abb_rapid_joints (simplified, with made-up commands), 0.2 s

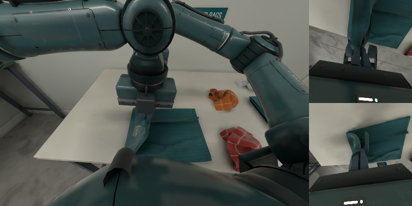R joints 97 29 -75 95 99 -103 82, 458 -89 1047, 2 8 -100, -24 -97 -9, 2. L joints 109 5 -81 110 112 -98 93, 274 -37 1044, 1 9 -100, -25 -96 -9, 5. Torso joints 347. Base. Head -14 46. Camera 107 -20 1277, 68 -17 -72, -25 -97 0
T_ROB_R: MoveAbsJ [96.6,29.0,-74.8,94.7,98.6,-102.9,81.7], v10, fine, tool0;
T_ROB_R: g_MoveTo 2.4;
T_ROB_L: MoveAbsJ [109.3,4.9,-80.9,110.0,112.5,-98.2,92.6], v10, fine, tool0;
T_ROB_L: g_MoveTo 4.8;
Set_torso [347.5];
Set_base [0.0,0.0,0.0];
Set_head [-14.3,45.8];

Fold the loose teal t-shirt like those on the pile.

T_ROB_R: g_MoveTo 0.0;
T_ROB_L: MoveAbsJ [109.3,5.0,-80.9,110.1,112.5,-98.2,92.6], v150, fine, tool0;
T_ROB_L: g_MoveTo 0.0;
Set_base [-7.0,-25.6,0.0];
